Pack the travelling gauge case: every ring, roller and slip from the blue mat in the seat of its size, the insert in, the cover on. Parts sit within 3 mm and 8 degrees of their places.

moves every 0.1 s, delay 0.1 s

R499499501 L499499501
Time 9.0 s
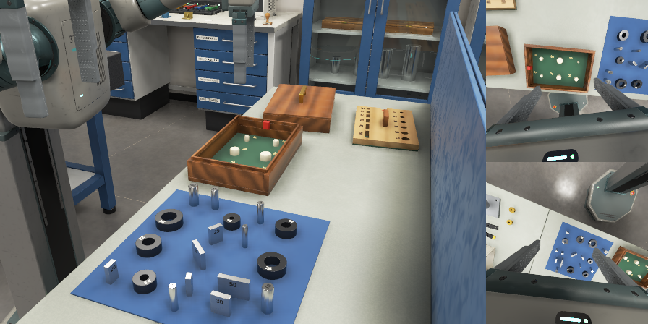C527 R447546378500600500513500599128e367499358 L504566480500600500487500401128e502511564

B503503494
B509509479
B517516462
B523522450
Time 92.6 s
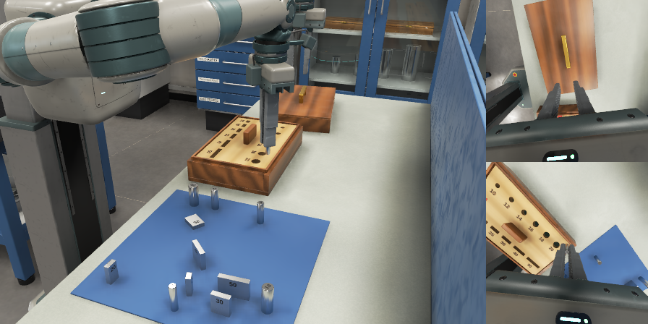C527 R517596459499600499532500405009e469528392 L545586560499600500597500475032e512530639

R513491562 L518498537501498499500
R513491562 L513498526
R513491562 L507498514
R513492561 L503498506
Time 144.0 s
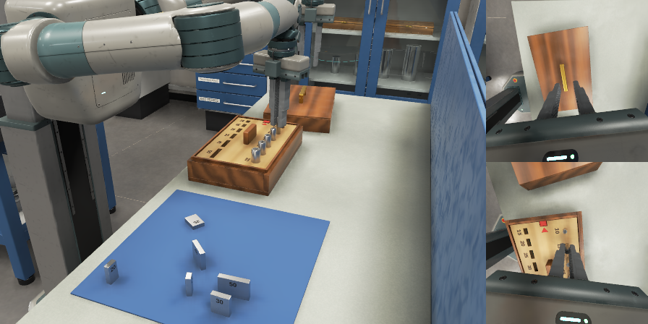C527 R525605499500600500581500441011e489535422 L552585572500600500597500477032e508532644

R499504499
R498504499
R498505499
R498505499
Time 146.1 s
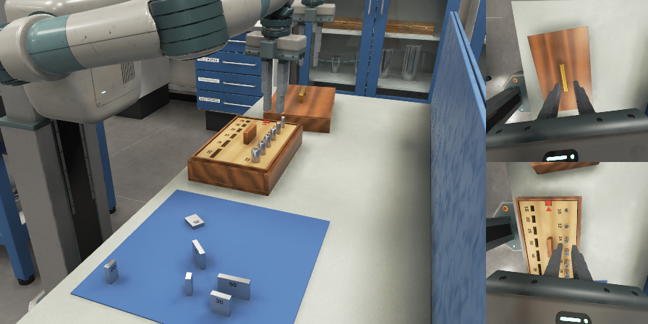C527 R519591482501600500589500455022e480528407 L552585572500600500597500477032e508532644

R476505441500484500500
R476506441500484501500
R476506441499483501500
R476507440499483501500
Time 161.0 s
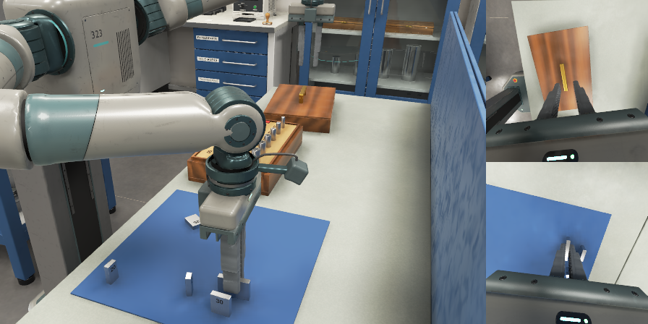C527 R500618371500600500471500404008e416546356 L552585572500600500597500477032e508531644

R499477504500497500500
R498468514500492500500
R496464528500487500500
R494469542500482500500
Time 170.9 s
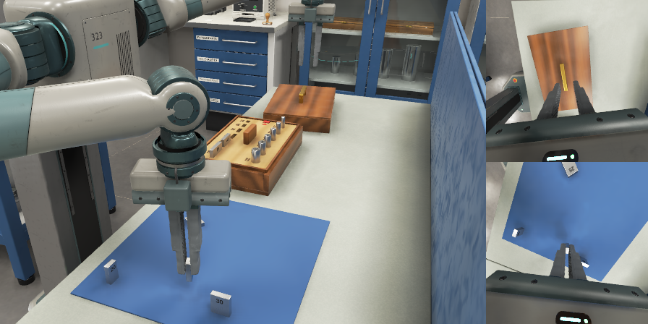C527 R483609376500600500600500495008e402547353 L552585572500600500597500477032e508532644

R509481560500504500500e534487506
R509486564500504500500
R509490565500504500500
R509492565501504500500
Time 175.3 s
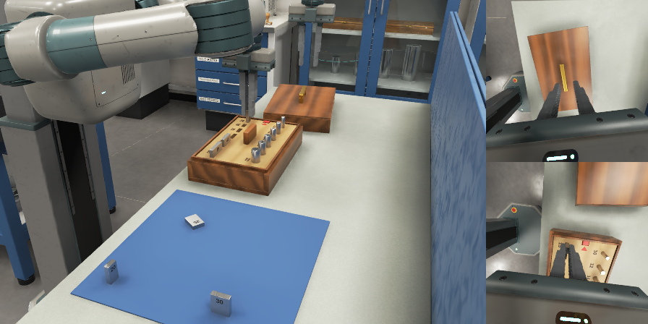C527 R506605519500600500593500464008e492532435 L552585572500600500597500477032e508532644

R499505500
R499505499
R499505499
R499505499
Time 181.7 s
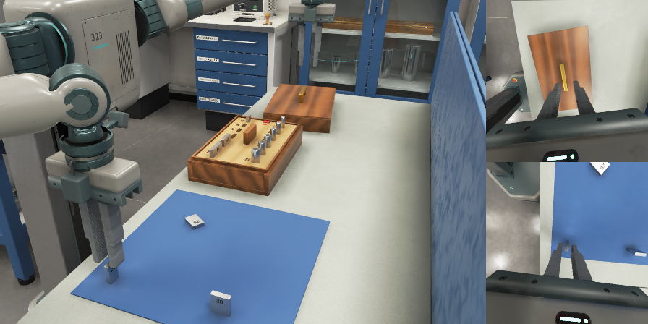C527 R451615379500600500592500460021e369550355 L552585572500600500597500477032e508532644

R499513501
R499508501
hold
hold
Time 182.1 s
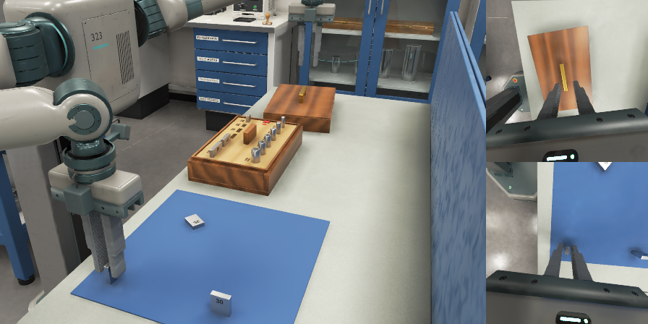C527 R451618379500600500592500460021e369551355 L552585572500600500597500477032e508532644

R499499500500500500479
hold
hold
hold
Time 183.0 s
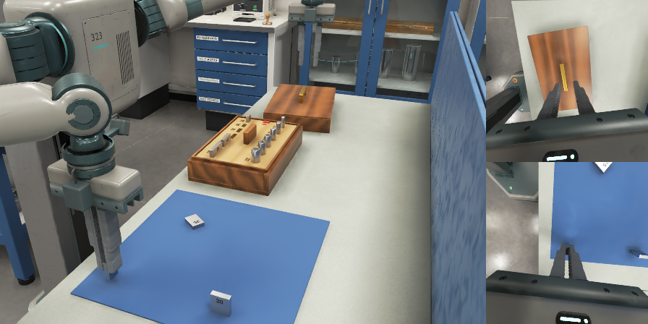C527 R451614380500600500592500460008e370550354 L552585572500600500597500477032e508532644

R517471543e541485495
R521477554e553486495
R523485560500499501500e562485497
R524489563e568487500
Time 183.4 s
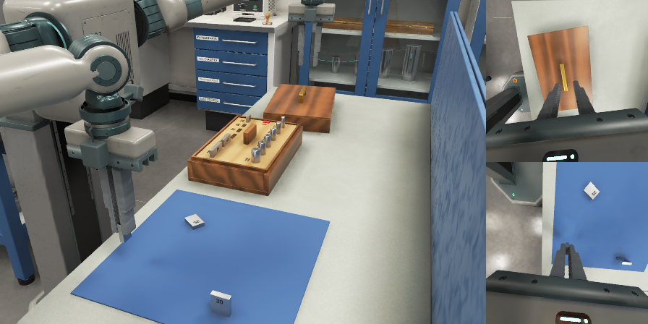C527 R458604397500600499592500460008e387545353 L552585572500600500597500477032e508532644

R524491563501499500500e569485504
R524492564
R524492563
R524492564501499499500
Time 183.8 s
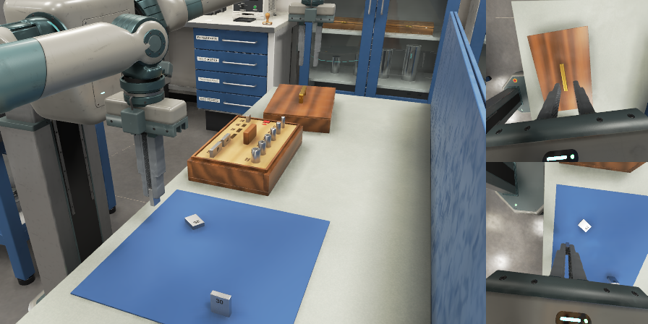C527 R467601419500600499592500461008e412540356 L552585572500600500597500477032e508532644

R524492564
R524493563e574484531
R524493563501499500500
R524492563
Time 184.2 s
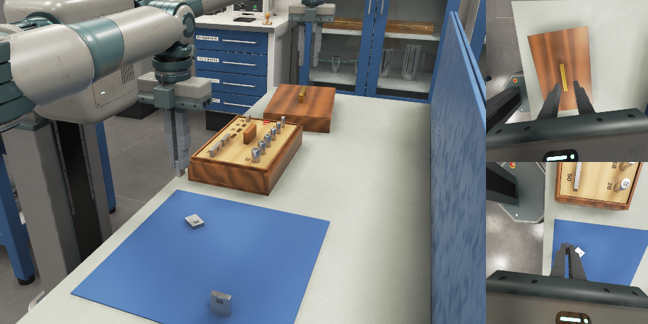C527 R475599439500600499592500462008e438534366 L552585572500600500597500477032e508532644

R523492563
R523492563e561486548
R524492563
R524492562500499499500
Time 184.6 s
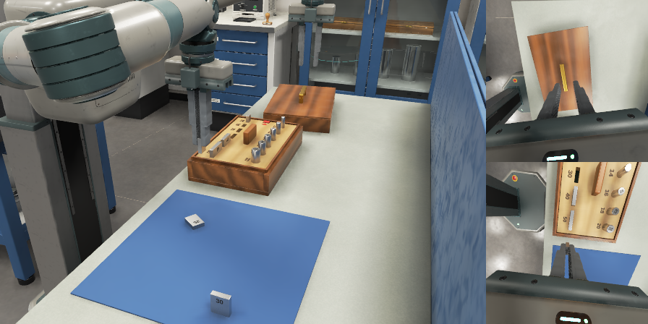C527 R484596463500600500593500462008e461529383 L552585572500600500597500477032e508532644

R524492562
R524492562
R524492562501499499500e538492556
R523492562e534492558
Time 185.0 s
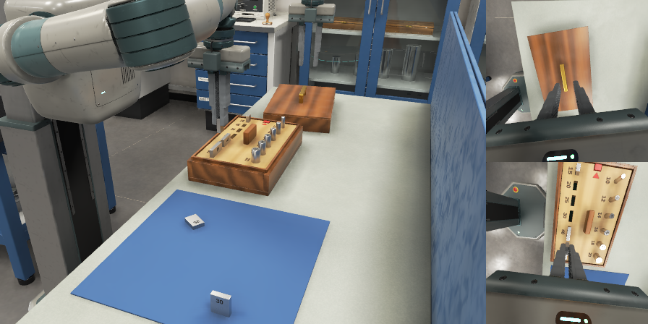C527 R493594485500600499593500463008e477526403 L552585573500600500597500477032e508532644

R523495562e531495559
R523500560e528500558
R519512551e523508549
R515522539
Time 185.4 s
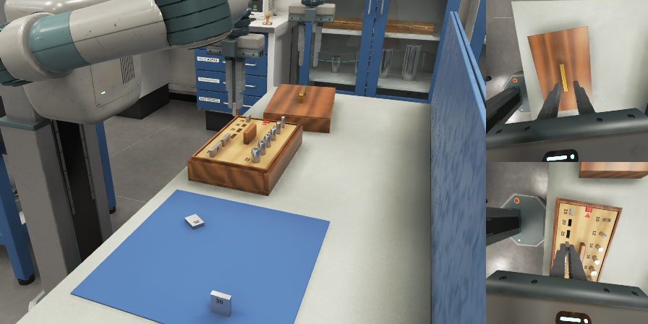C527 R501594507500600499593500464008e487525423 L552585573500600500597500477032e508532644

R508527522501499499500
R503525508
R500516501
hold
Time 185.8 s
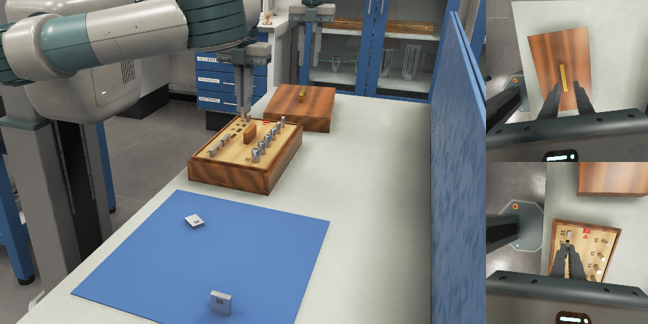C527 R503603512500600500593500464008e490530429 L552585572500600500597500477032e508532644

hold
hold
hold
hold
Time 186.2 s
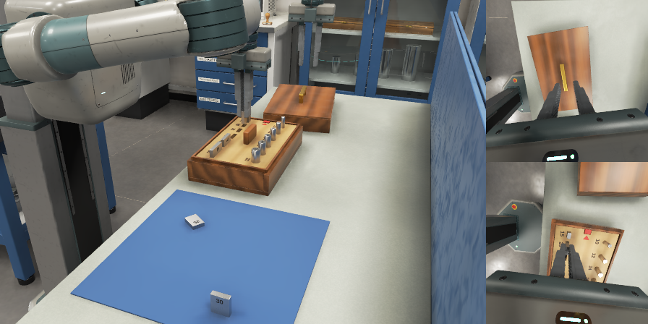C527 R503603512500600500593500464008e490530429 L552585573500600500597500477032e508532644

R499499498
R498499498
hold
hold
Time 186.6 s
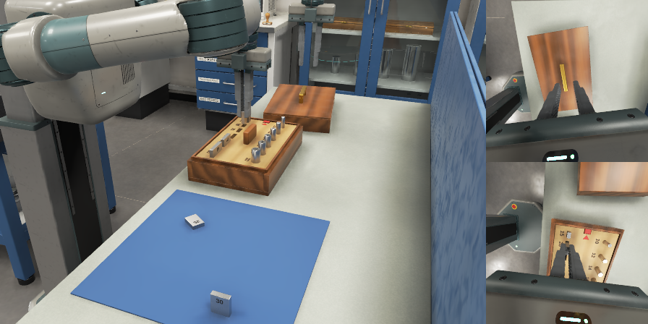C527 R503603512500600500593500464008e490530428 L552585572500600500597500477032e508532644

R499499499
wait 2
R499500499
R499502500
R499504500
R499505500
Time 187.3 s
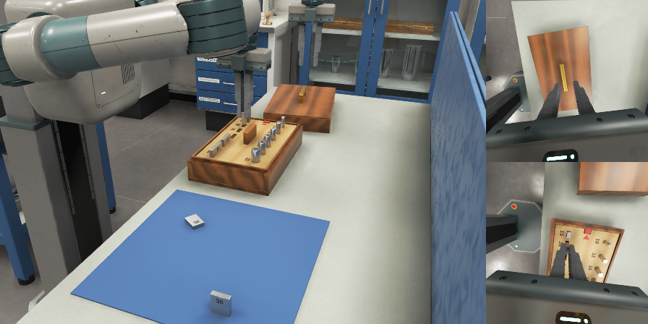C527 R504604512500600500593500464008e490531428 L552585572500600500597500477032e508532644

R498505500
R498505500
R498505500
R499504499
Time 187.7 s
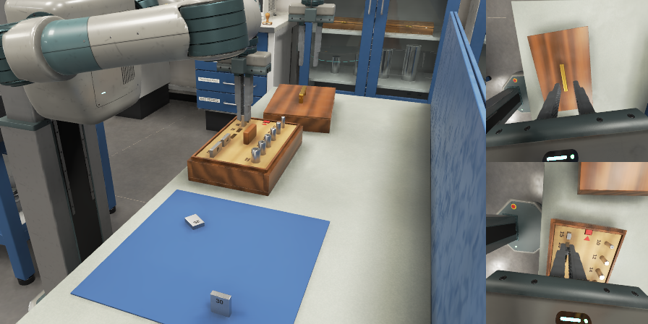C527 R503606512500600500593500464008e491532428 L552585572500600500597500477032e508532644

R499504499
R499505499
R499505499
R499505500
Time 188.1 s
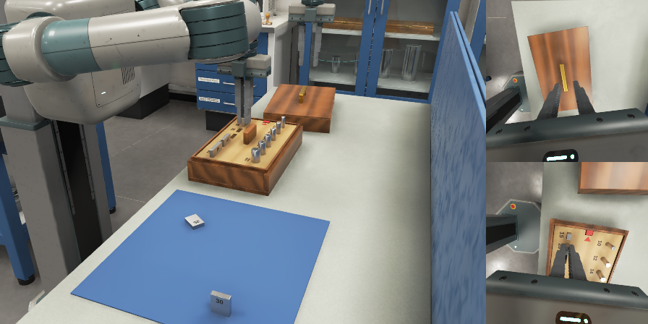C527 R504608512500600500593500464008e491534428 L552585572500600500597500477032e508532644

R499504500
hold
hold
R498500499500500500510
R498500499500500500508
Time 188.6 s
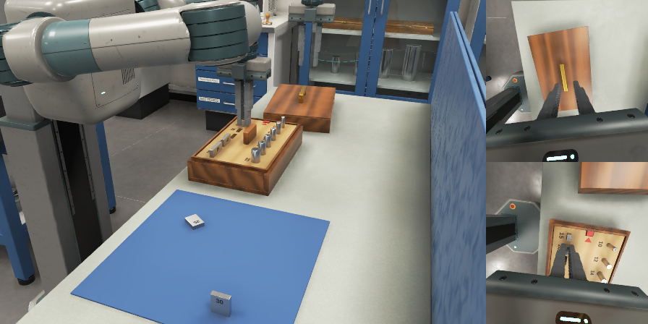C527 R504609512500600500593500464016e491534428 L552585572500600500597500477032e508532644

hold
hold
R499497500
R499488500
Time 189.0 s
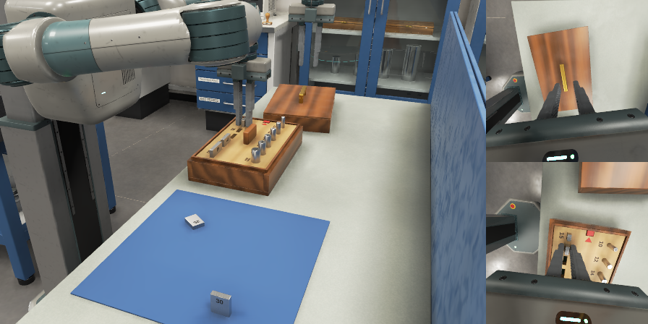C527 R503609512500600500593500464016e491534428 L552585572500600500597500477032e508532644

R499477498500501500500
R498466491500504500500
R497461481500507500505
R496467464500511500500
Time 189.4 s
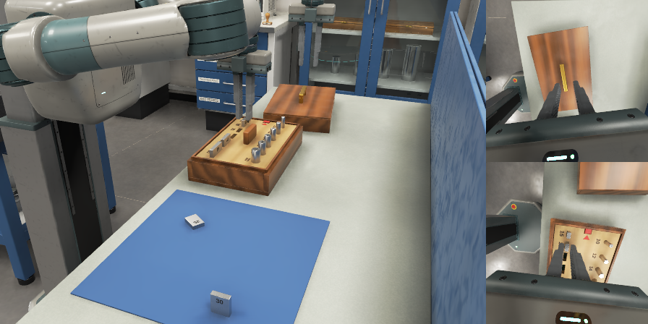C527 R503601511500600500593500462016e489528426 L552585573500600500597500477032e508532644

R496478448500514500500
R495490437500517500500
R495497433500518500500e469499443
R494501433500518501500e466501444
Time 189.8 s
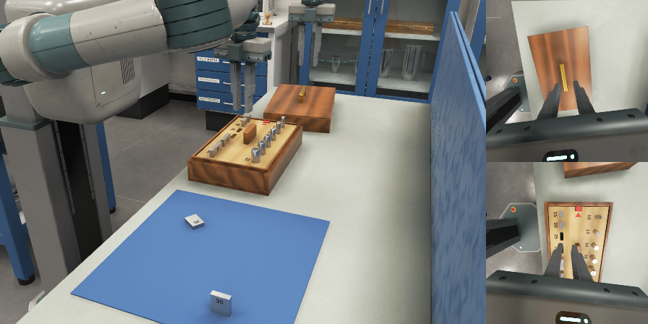C527 R502594493501600500585500447021e480525408 L552585572500600500597500477032e508532644

R495503433500519501500
R495503433500520500500
R494504433499520500500
R494503433499521500500
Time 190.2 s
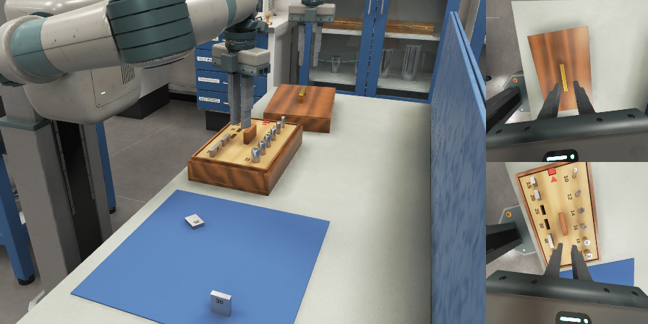C527 R501596467500600501568500426021e466527389 L552585572500600500597500477032e508532644

R494503433499521500500
R495503433499521500500e455508460
R495504433500521500500e454507464
R495503433500521500500
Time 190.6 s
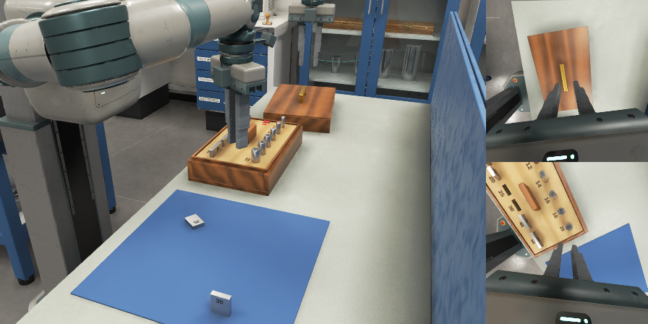C527 R500597446500600500550500413021e450530374 L552585572500600500597500477032e508532644

R495503433500521500500
R494503433499521500500
R494504433499522500500
R494504433499521500500e460508481
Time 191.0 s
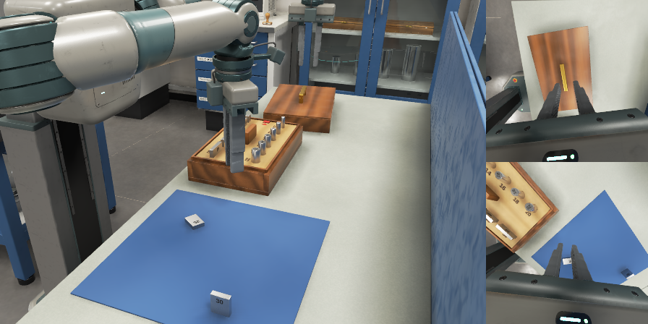C527 R499598423500600501526501403021e434533364 L552585572500600500597500477032e508532644

R495503433499521500500e463507484
R495503433499520500500e466505487
R495503434499520500500
R495503434499520500500
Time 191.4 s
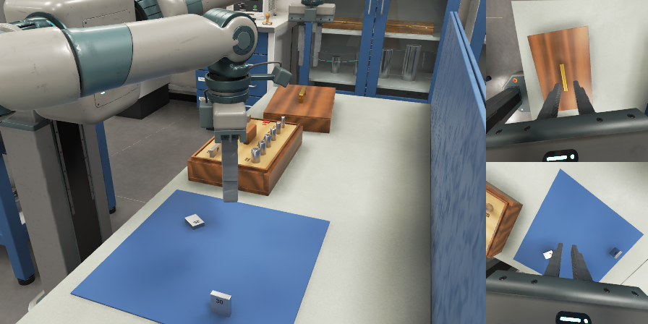C527 R497600400500600500501500400021e421536358 L552585572500600500597500477032e508532644

R495504434499519500500
R495507434499518500500
R495510436499517500500
R495517445499515500500
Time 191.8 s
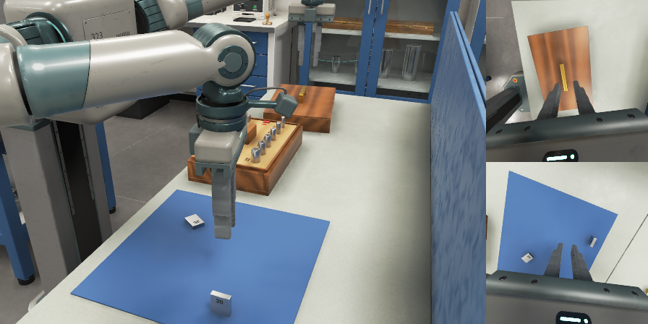C527 R496602376500600500478500402021e413539356 L552585572500600500597500477032e508532644

R496523457499513500500
R498526474499509499500
R499524488499505499500e499507499
R499516496e502503500
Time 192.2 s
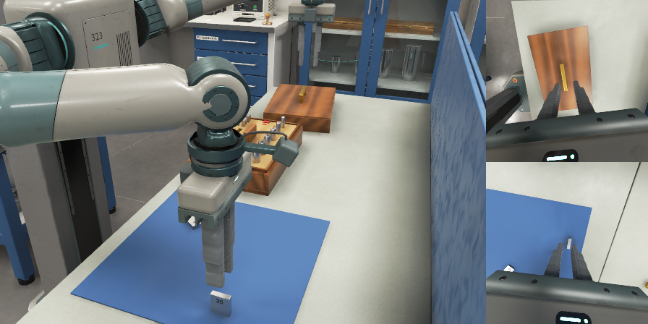C527 R495610362500600500464500407021e410543355 L552585572500600500597500477032e508532644

hold
hold
R499499501500500500500
hold
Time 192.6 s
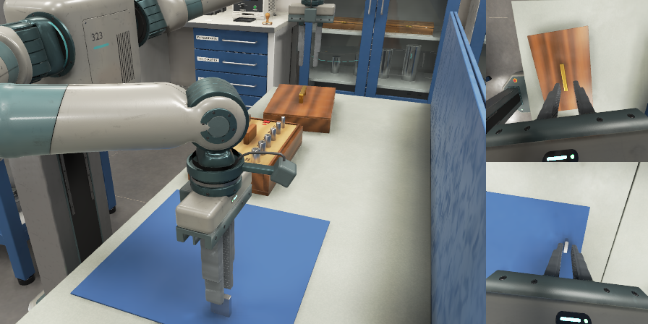C527 R495613362500600500463500407021e410543355 L552585572500600500597500477032e508532644

hold
hold
R500498501
R500498502
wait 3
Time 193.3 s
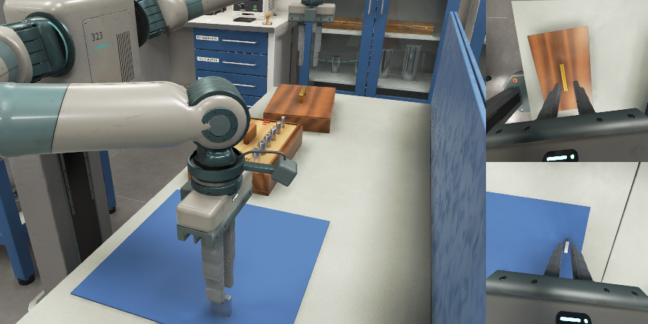C527 R495613362500600500463500407021e410543355 L552585572500600500597500477032e508532644

R499506501
R499512501
R499515501
R499513501
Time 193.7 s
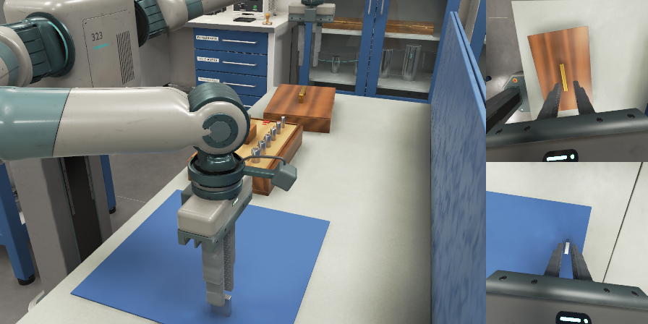C527 R495616362500600500463500407021e410544355 L552585572500600500597500477032e508532644

R500508501
hold
hold
R499499500500500500479
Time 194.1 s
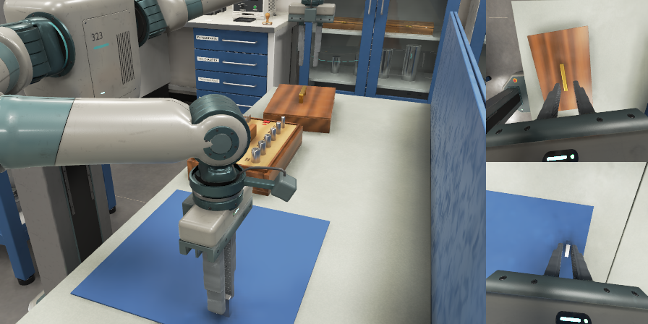C527 R495618362500600500463500407021e411545355 L552585572500600500597500477032e508532644

hold
hold
hold
R499498501
R499489501
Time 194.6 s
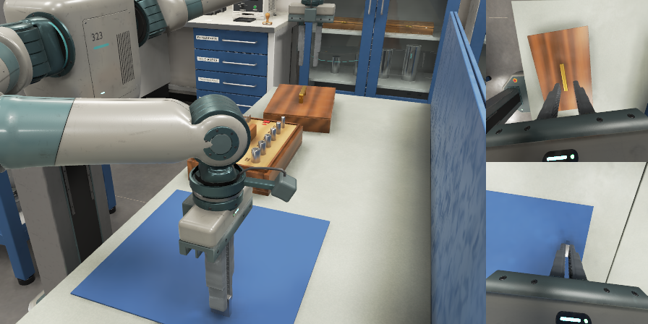C527 R495618362500600500463500407008e411545355 L552585572500600500597500477032e508532644

R499479503500498500500
R499469513500494500500
R499465526500490500500
R500469542500486500500
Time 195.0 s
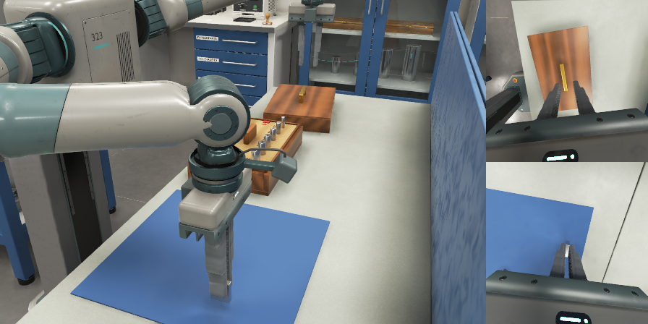C527 R495608368500600500471500404008e411542355 L552585572500600500597500477032e508532644

R500476554500483500500e513487504
R500484561500481500500
R500489564501480500500
R500491565501479500500
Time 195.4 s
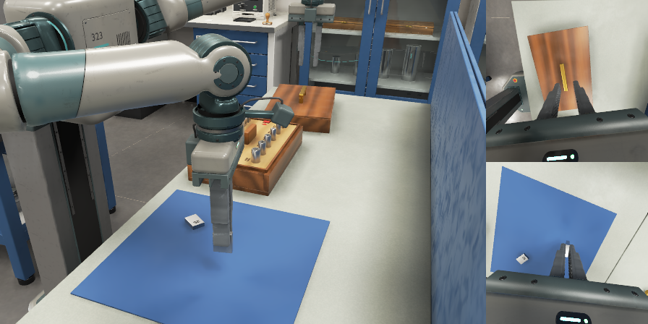C527 R496603389500600499493499400008e415538357 L552585572500600500597500477032e508532644

R500492564501479501500
R499492564501478501500e532491511
R500492564501478500500e534490513
R500492563501478500500e537489516
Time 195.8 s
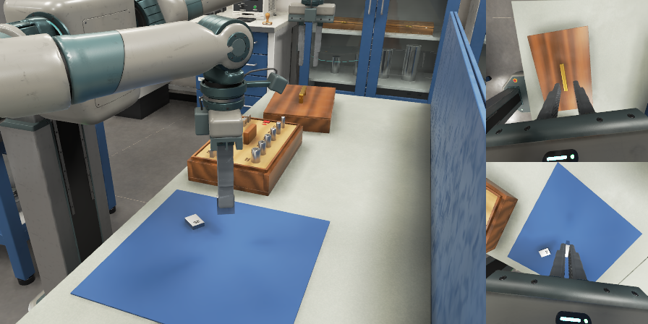C527 R496600411500600499519499402008e426535360 L552585572500600500597500477032e508532644

R500492562501478500500
R499492562500478500500
R499492561500478500500
R499492562501478500500
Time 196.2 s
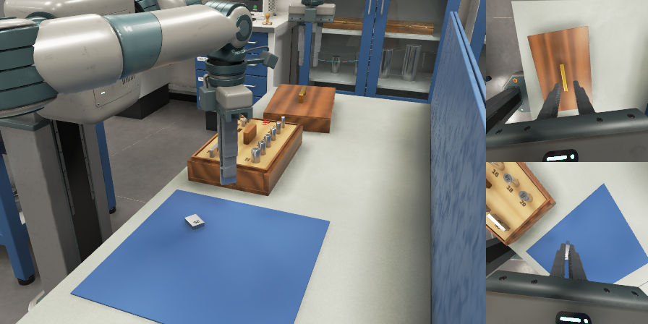C527 R496598432500600499545499411008e439532367 L552585572500600500597500477032e508532644

R500492562501478500500e543491528
R500492562501477500500e544490532
R500491562500478500500e545489536
R499492563501478500500e544490539
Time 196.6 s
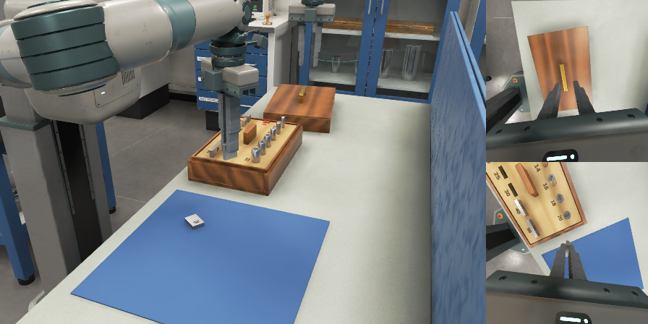C527 R496595454500600499567499426008e455528378 L552585572500600500597500477032e508532644

R499492564501478500500
R500492564501479500500
R500493564501480500500
R499497563500481500500
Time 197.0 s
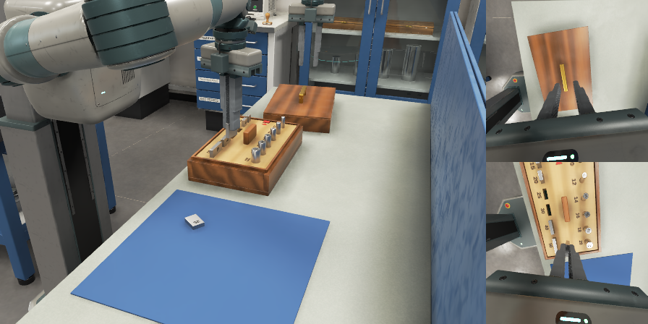C527 R497593477500600500584500445008e470524394 L552585573500600500597500477032e508532644

R499502560501482500500
R499512550501484500500
R499522537501487500500
R498526520501491500500e514515519
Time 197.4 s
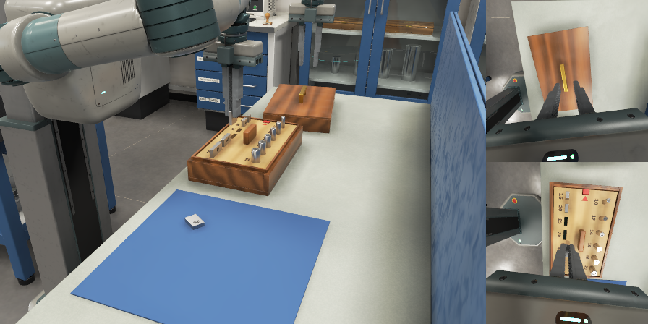C527 R497597492499600500592501460008e481527409 L552585573500600500597500477032e508532644

R499523508e507514507
R499515502
R499507500500500499500
hold
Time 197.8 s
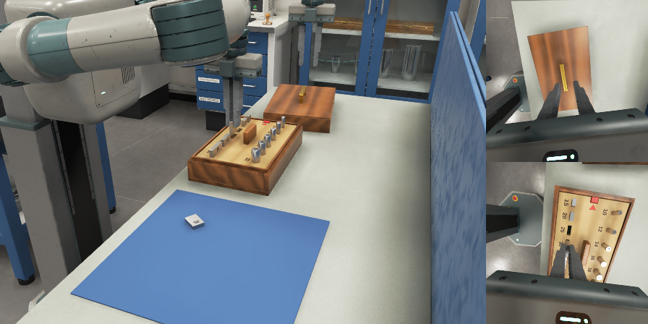C527 R497603495499600500593501464008e483530411 L552585572500600500597500477032e508532644

hold
hold
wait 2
R498499499
R498499498
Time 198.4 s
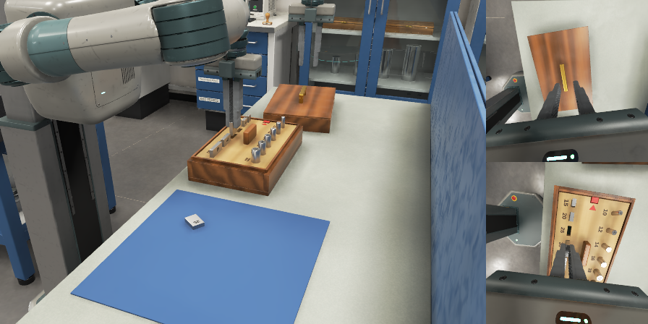C527 R497603495500600500593500464008e483530411 L552585572500600500597500477032e508532644

hold
hold
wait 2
R499500499
R499502499
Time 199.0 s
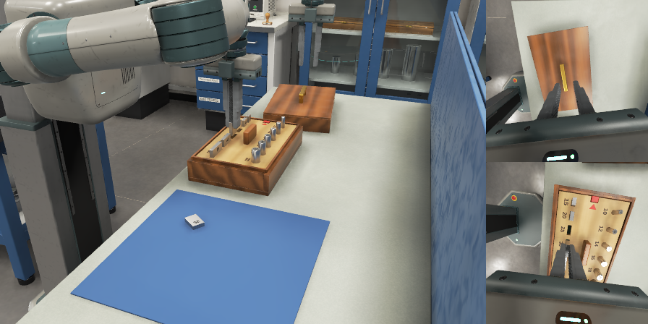C527 R497603494500600500593500464008e483530411 L552585572500600500597500477032e508532644

R499503499
R498504499
R498505500
R498505500
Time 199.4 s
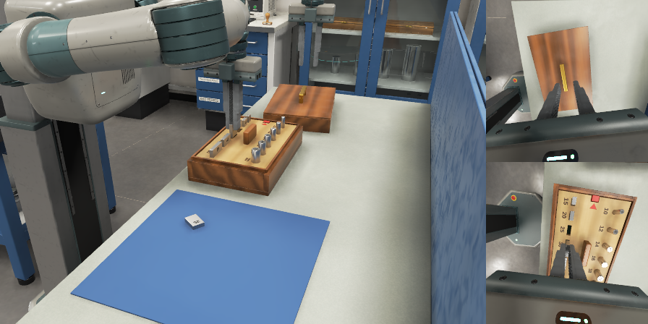C527 R497605494500600500593500464008e483531411 L552585572500600500597500477032e508532644

R499505500
R499505499
R499505499
R499504499
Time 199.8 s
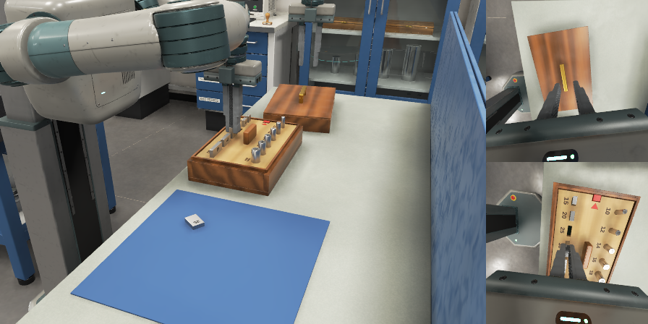C527 R497607494500600500593500464008e483533411 L552585572500600500597500477032e508532644

R499504499
R499504499
R498504499
hold
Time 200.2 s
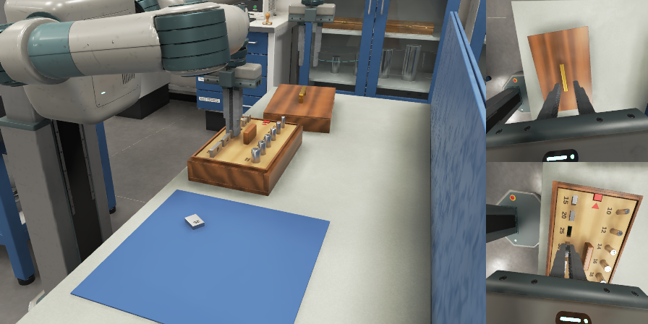C527 R497609494500600500593500464008e483534411 L552585573500600500597500477032e508532644

hold
hold
R499500500500500500510
R499500500500500500508
R499500500
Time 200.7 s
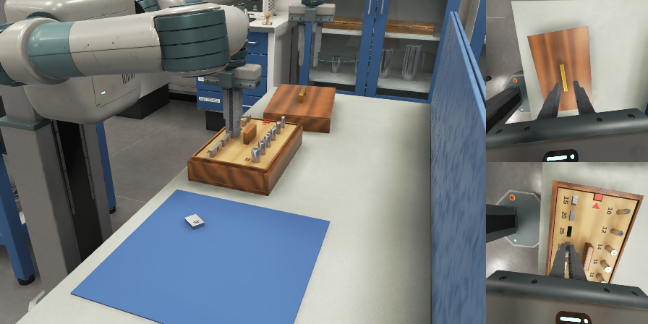C527 R497609494500600500593500464018e484534411 L552585572500600500597500477032e508532644

hold
R498496499
R498489499
R499481499
